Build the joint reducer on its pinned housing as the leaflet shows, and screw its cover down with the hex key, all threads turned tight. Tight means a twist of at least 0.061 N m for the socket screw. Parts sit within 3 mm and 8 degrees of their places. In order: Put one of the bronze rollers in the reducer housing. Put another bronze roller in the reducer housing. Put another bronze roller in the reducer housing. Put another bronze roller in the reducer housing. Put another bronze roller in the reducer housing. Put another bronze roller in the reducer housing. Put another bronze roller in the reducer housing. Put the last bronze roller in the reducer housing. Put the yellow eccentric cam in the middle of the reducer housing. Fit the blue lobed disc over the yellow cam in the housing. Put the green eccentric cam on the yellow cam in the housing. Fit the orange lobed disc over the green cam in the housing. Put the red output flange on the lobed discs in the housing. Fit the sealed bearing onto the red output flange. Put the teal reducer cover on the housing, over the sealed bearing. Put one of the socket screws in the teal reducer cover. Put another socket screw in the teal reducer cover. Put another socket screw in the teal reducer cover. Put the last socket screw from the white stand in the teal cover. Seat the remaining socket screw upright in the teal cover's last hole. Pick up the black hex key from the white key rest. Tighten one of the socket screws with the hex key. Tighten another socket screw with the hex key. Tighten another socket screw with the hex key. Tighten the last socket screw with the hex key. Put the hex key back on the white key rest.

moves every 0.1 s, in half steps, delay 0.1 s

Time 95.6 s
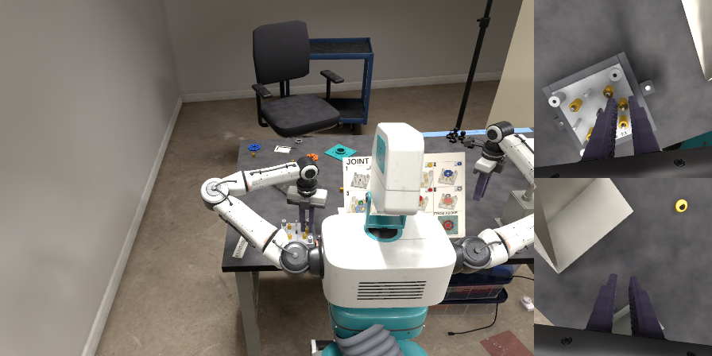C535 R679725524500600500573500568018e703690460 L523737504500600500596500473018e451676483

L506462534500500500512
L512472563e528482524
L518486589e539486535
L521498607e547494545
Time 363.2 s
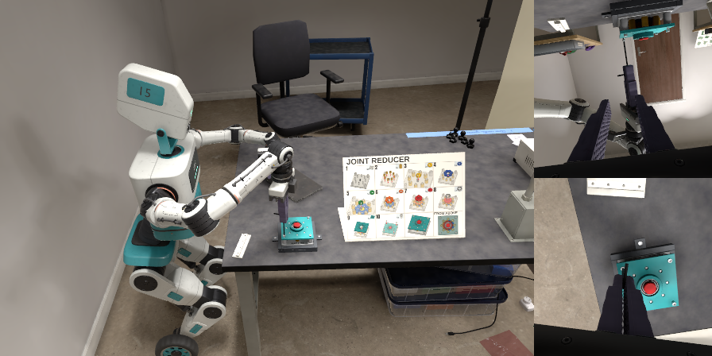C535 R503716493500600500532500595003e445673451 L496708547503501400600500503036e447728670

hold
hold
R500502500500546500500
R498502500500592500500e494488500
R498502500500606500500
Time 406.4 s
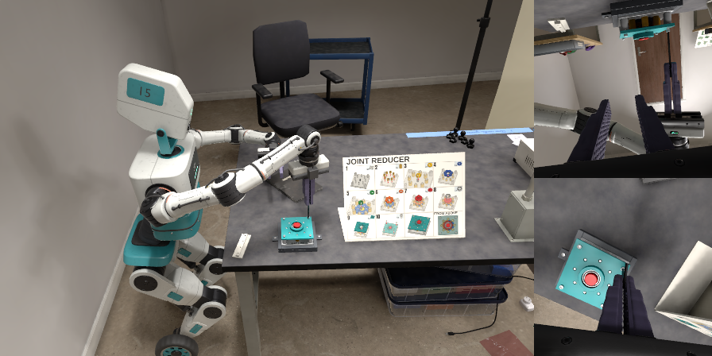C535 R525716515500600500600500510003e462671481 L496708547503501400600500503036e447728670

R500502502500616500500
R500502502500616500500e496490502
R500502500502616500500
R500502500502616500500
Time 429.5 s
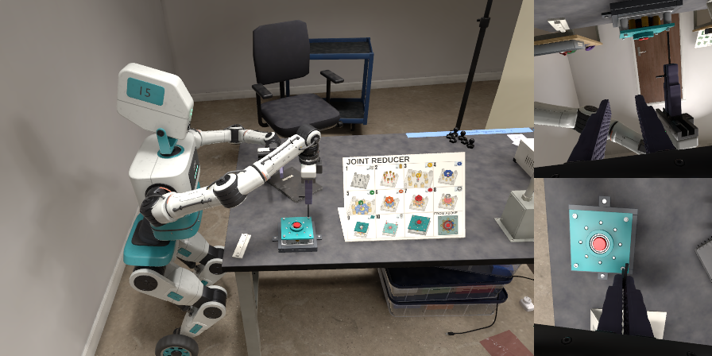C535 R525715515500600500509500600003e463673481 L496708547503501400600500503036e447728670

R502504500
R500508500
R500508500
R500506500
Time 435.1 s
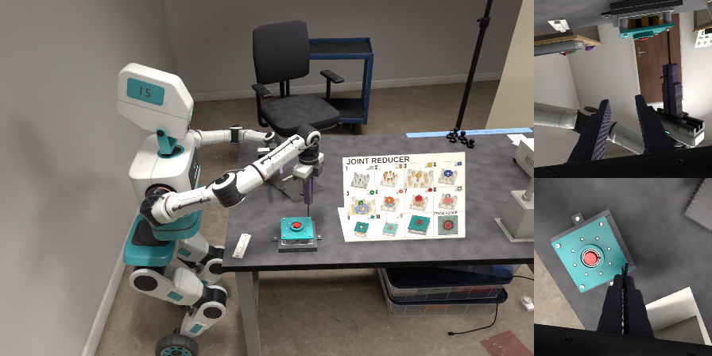C535 R525715515500600500537500593003e463673481 L496708547503501400600500503036e447728670

R500502502500434500500
R500500500
R500500500500496500500
hold
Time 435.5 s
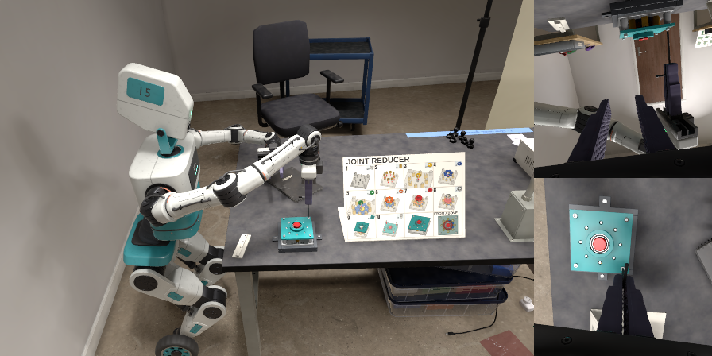C535 R525716515500600500508500600003e463673481 L496708547503501400600500503036e447728670

R500500500
hold
R502502500
R502504500
R500506500
R500508500
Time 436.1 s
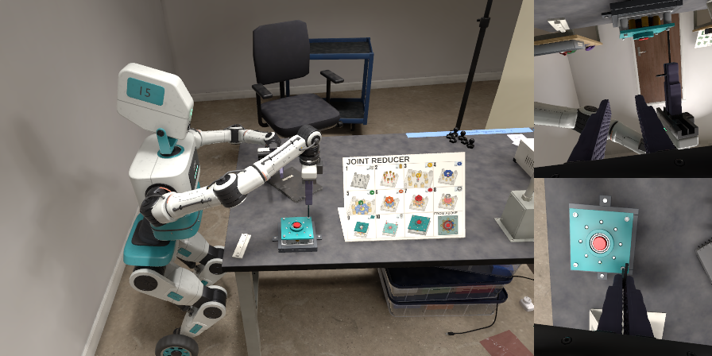C535 R525716515500600500508500600003e463673481 L496708547503501400600500503036e447728670

hold
hold
R500502500500546500500
R498502500500592500500e496492496
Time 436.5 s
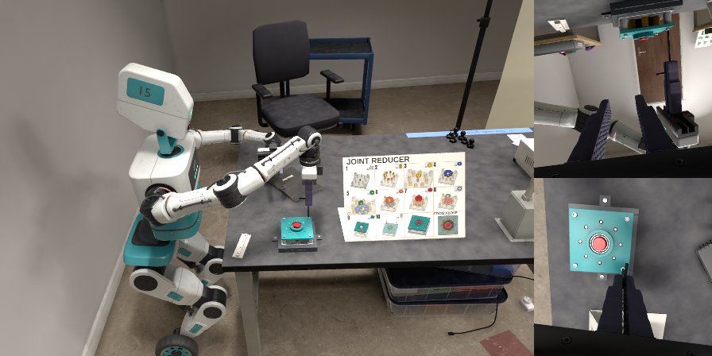C535 R525717515500600500513500599003e463673481 L496708547503501400600500503036e447728670

R498502500500606500500
R498502500500608500500
R500502500500608500500e496494500
R500502500502608502500
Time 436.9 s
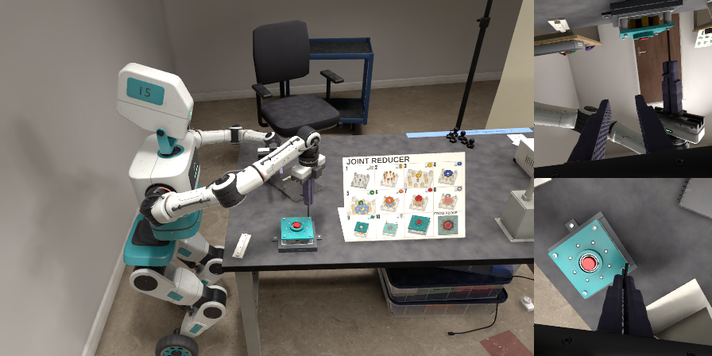C535 R525717515501600500581500558003e462672480 L496708547503501400600500503036e447728670

R500502500502608502500
R498502502500606500500e496490500
R498502502500606500500
R500502502500608500500
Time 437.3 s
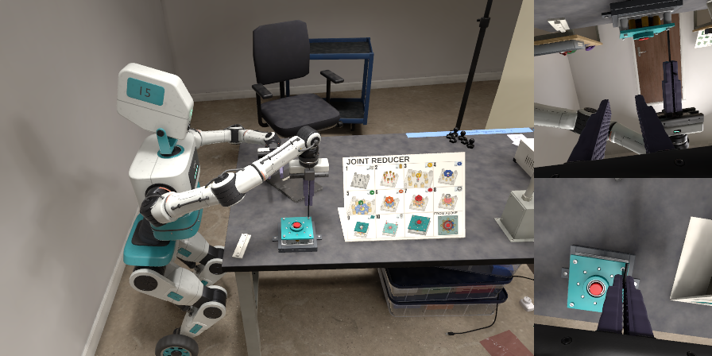C535 R525717515501600500598499480003e461670480 L496708547503501400600500503036e447728670

R500502500502608502500e496492502
R500502500502606500500
R500502502500606500500
R500502502500608502500e496492506
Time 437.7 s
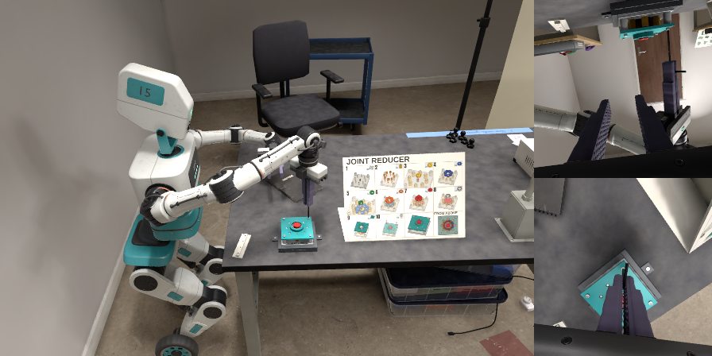C535 R525717515501600500552500415003e461669481 L496708547503501400600500503036e447728670

R502502502500608500500
R500502502500608500500
R502502500502608500500e496490502
R502502500502606500500
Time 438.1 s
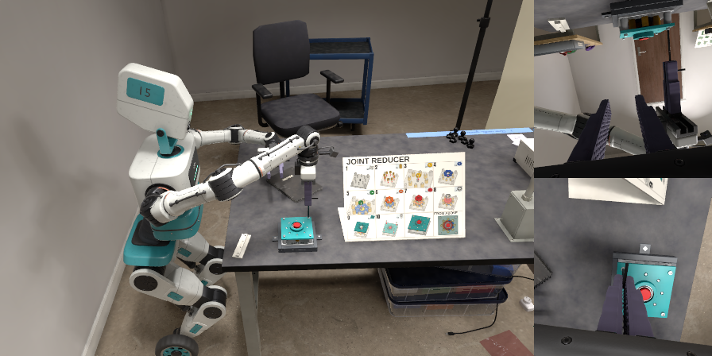C535 R525717516500600500472500404003e460666482 L496708547503501400600500503036e447728670

R500502500500606500500
R500502500500608500500e496488504
R502502500500608500500
R502502500500608500500
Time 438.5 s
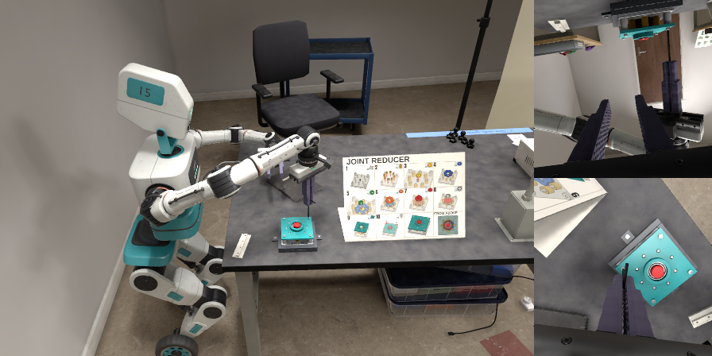C535 R525717516500600500410500456003e459664483 L496707547503501400600500503036e447728670

R502502500500606500500e495488508
R500502500500606500500
R500502500500608500500
R500500500500598500500
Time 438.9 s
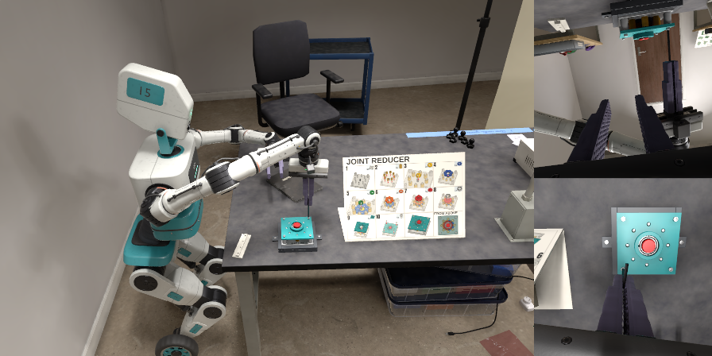C535 R525717516500600500407500536003e458662484 L496708547503501400600500503036e447728670

R500490500500554500500
R500482500500502500500
R500486500500448500500e500498506
R500500500500406500500e504504500
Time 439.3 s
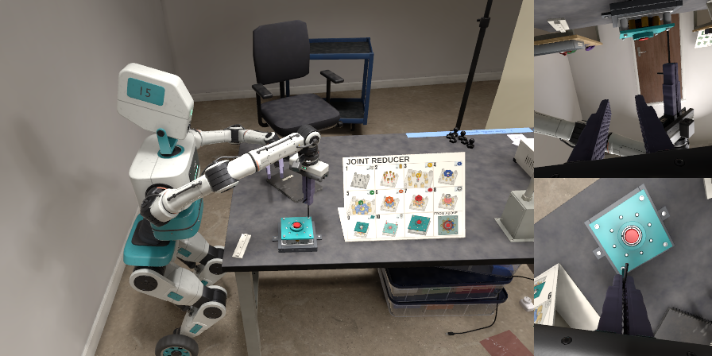C535 R525715516500600500418500558003e458662485 L496708547503501400600500503036e447728670

R500506500500390500500
R500504500500390500500
R500502500500390500500e504508496
R498500500500388500500
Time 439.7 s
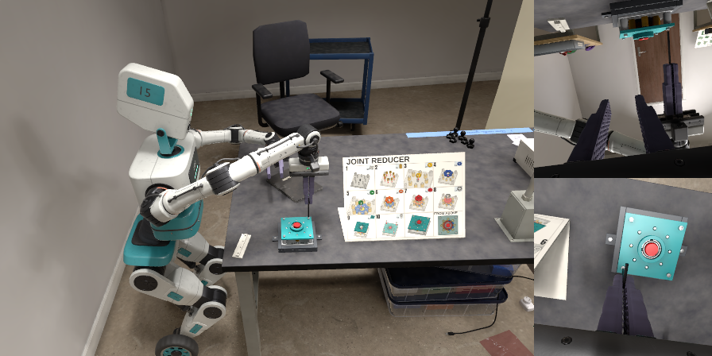C535 R525715516500600501402500479003e459664483 L496708547503501400600500503036e447728670

R498500498498388500500
R500502498500388500500e504508496
R500502500500388500500
R500500500500396498500
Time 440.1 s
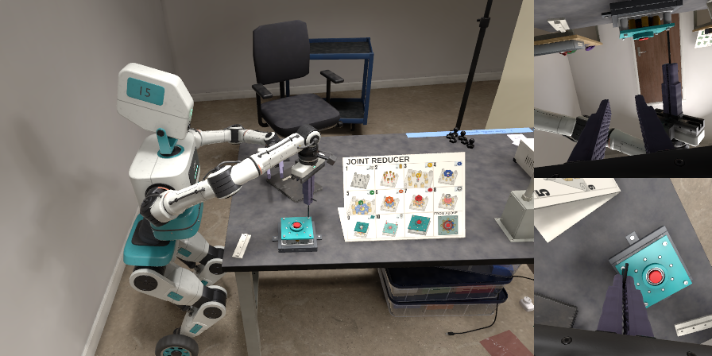C535 R525716515500600500452500412003e460666482 L496708547503501400600500503036e447728670

R500500500500436500500
R500500500500478500500
hold
hold
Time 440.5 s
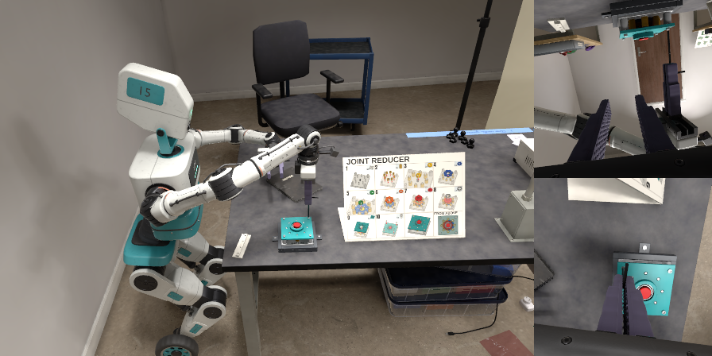C535 R525716516500600500490500400003e460667481 L496708547503501400600500503036e447728670

R500500498
hold
R500502500
R498504500
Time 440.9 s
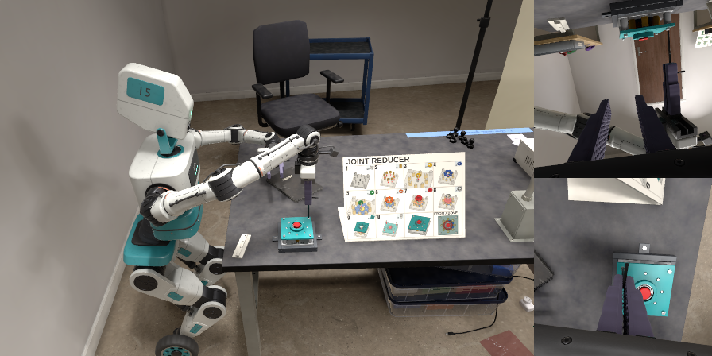C535 R525716515500600500490500400003e460667481 L496708547503501400600500503036e447728670

R498506500
R500506500
hold
R500502500
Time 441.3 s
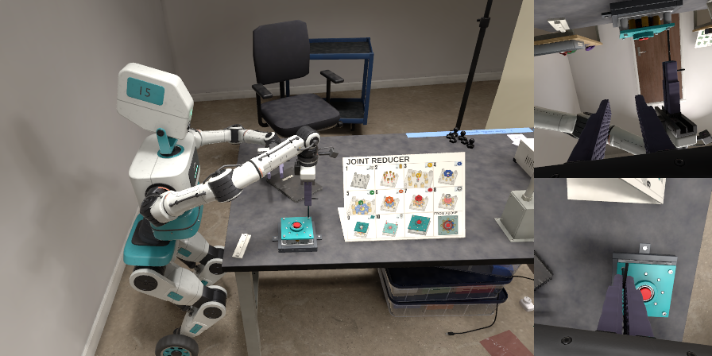C535 R525717515500600500490500400003e460667481 L496708547503501400600500503036e447728670

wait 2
R502502500500530502504
R502502502500562502500e497492510
R502502502500572500500
R502502500500572498500
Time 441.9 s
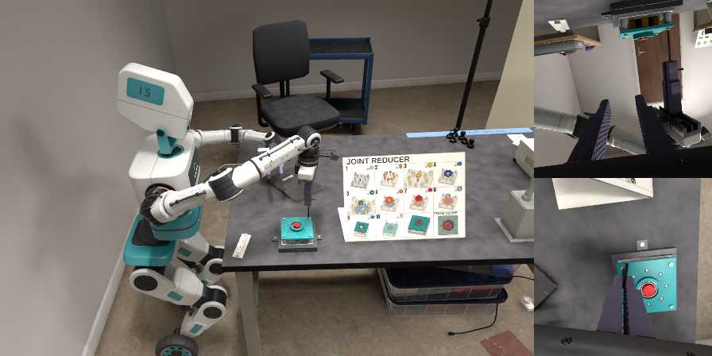C535 R525717515500600500461500408003e460666482 L496708547503501400600500503036e447728670

R502502500500568500500
R502502500500562500500
R502502500500560500500e494490502
R502502500500560500500
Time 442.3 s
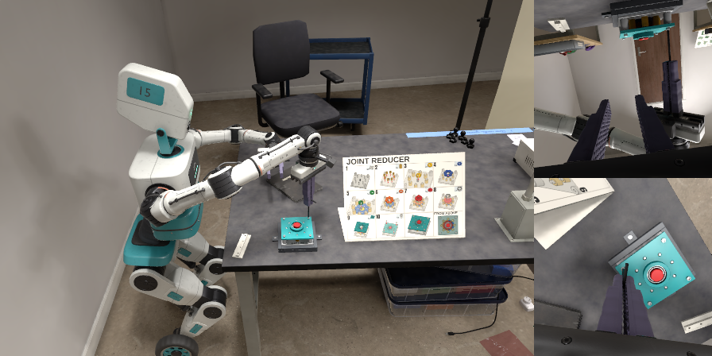C535 R525717516500600500421500439004e459665483 L496708547503501400600500503036e447728670

R502502500500560500500
R502502500500562498500
R502502500500562498500
R502502500500558500500
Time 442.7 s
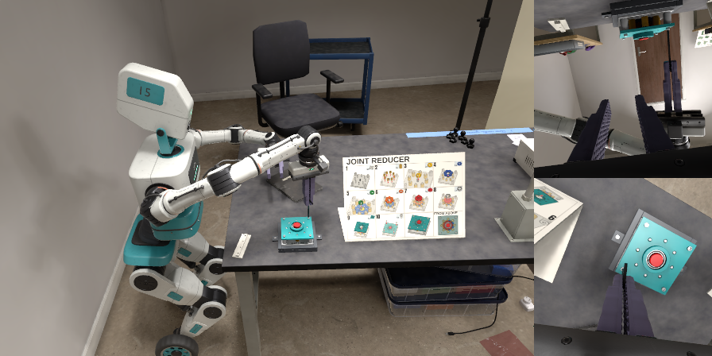C535 R525717516500600500402500480004e459664483 L496708547503501400600500503036e447728670

R502502500500536500504
hold
hold
hold
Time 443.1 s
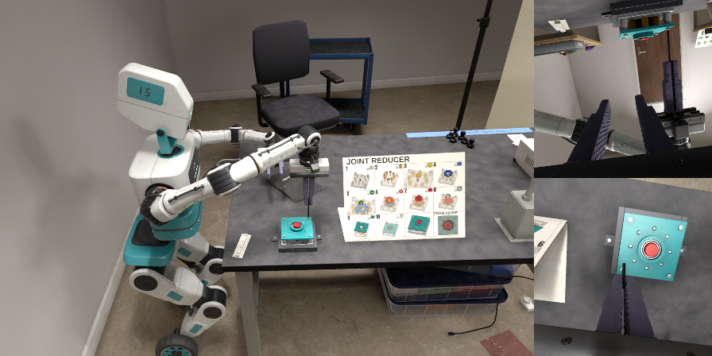C535 R525717516499600499400499501004e459664484 L496708547503501400600500503036e447728670

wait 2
R500502500502470498490e496496496
R500500500502444498500
R500494498500460500500
R502488498500486500500
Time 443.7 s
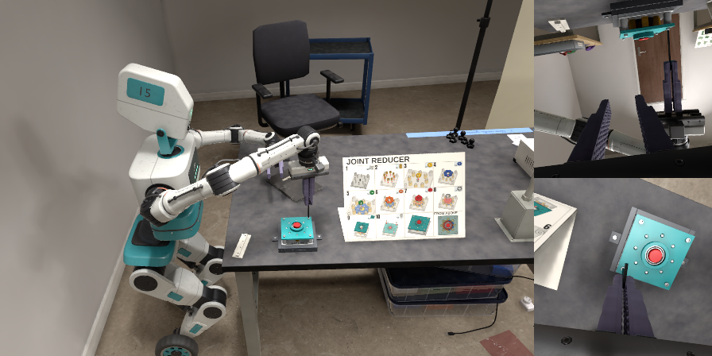C535 R525717516500600500403500476004e459664483 L496708547503501400600500503036e447728670

R502488498
R500492496
R500496496
hold
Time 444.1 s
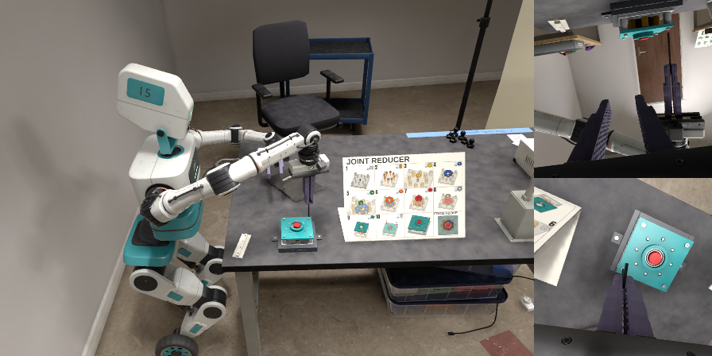C535 R525715515500600500403500475003e459664484 L496708547503501400600500503036e447728670

hold
hold
R500488500
R500474500
R500454500
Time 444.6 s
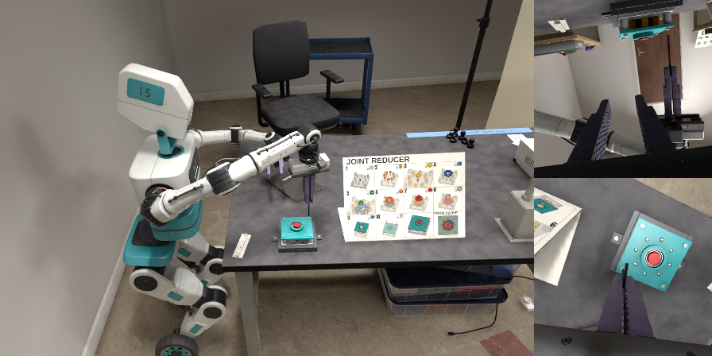C535 R525712515500600500403500475003e459663485 L496708547503501400600500503036e447728670

R500440500500498500500
R496432504500494500500
R491434511498486500500
R474452526498466500500
